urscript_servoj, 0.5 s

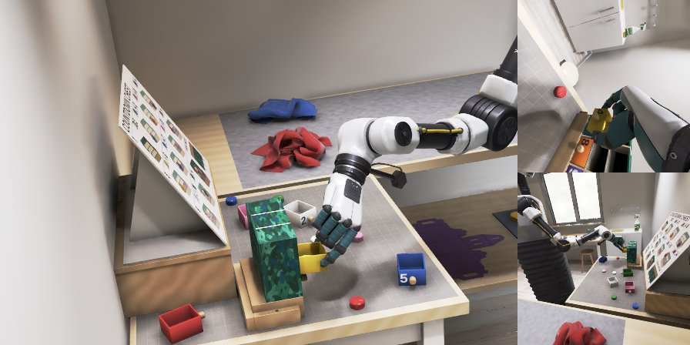R joints 28 10 82 27 -58 -74, 643 -289 109, 54 -34 -77, 55 83 2, 29, tips 15 16 124, 16 74 126, 6 45 63, -10 43 56, -22 42 51. Torso joints 399. Base. Camera 1444 540 772, -58 -71 -40, -74 67 -11
servoj([0.4852, 0.1824, 1.4231, 0.4698, -1.0203, -1.2876])
rq_move(179)
set_thumb([0.015, 0.016, 0.124])
set_index([0.016, 0.074, 0.126])
set_middle([0.006, 0.045, 0.063])
set_ring([-0.010, 0.043, 0.056])
set_little([-0.022, 0.042, 0.051])
set_torso([0.399])
set_base([0.000, 0.000, 0.0000])

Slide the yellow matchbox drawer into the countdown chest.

servoj([0.5222, 0.1695, 1.3909, 0.4300, -1.0488, -1.2287])
rq_move(219)
set_thumb([0.017, 0.033, 0.121])
set_index([0.017, 0.057, 0.121])
set_ring([-0.010, 0.044, 0.056])
set_base([0.000, 0.000, 0.0002])
